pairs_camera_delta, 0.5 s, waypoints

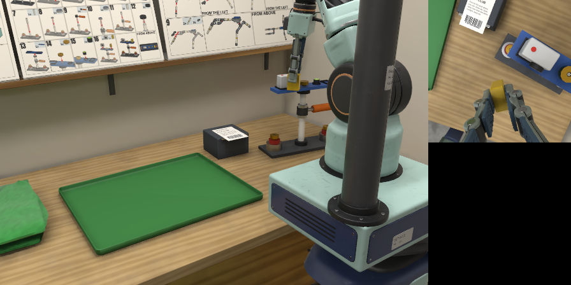R 242 -204 1285, -7 91 40, 41 -34 85, 19. Base. Camera 568, -2 -93 -36

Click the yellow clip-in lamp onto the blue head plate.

position x=+109 y=-73 z=+82 rotation rx=+0.9 ry=+32.4 rz=+12.3 grip=-9 | base forward=+0 left=+0 turn_left=+0.0
